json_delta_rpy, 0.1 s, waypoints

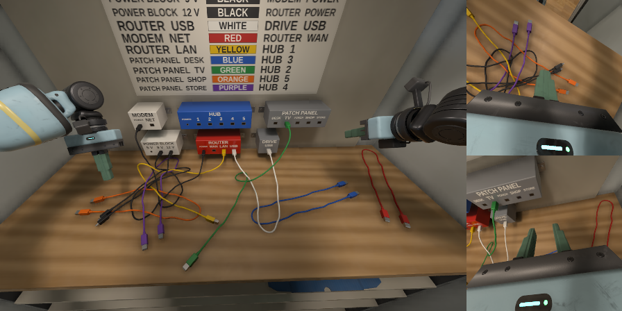R 588 -351 222, 76 8 -64, 10 -100 -1, 34. L 507 352 136, -46 -15 -87, -31 95 0, 0. Base. Head 0 40. Camera 186 0 479, 76 0 -64, 0 -100 0

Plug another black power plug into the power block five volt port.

{"right": {"position": {"x": -0.2, "y": -0.2, "z": 0.2}, "rotation": {"roll": -0.1, "pitch": 0.1, "yaw": 0.1}}, "left": {"position": {"x": -7.4, "y": 12.5, "z": -33.2}, "rotation": {"roll": -0.7, "pitch": 1.4, "yaw": -15.5}}, "base": {"forward": -0.2, "left": 0.0, "turn_left": 0.0}, "head": {"pan": 0.0, "tilt": -0.5}}
